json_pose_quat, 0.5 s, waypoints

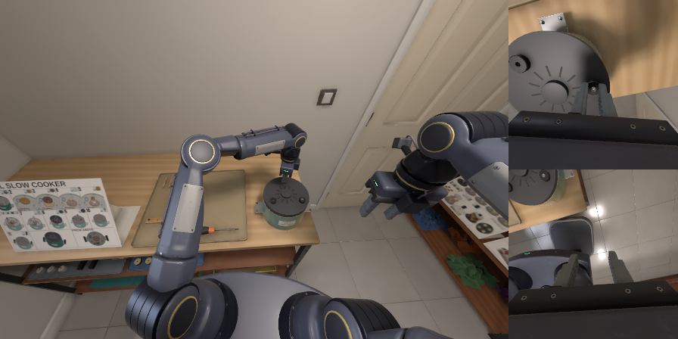R 282 -264 1222, 0 0 -100, 0 -100 0, 48. L 534 -71 1024, 0 0 -100, 99 -14 0, 16. Base. Camera 52 8 1593, 67 8 -74, 11 -99 0
{"right": {"position": [0.282, -0.264, 1.222], "rotation": [0.001, -1.000, 0.000, 0.001], "gripper": 0.048}, "left": {"position": [0.534, -0.071, 1.024], "rotation": [0.000, -0.756, -0.654, 0.000], "gripper": 0.016}, "base": [0.000, 0.000, 0.000]}

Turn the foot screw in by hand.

{"left": {"rotation": [0.001, -0.684, -0.730, 0.000], "gripper": 0.000}}
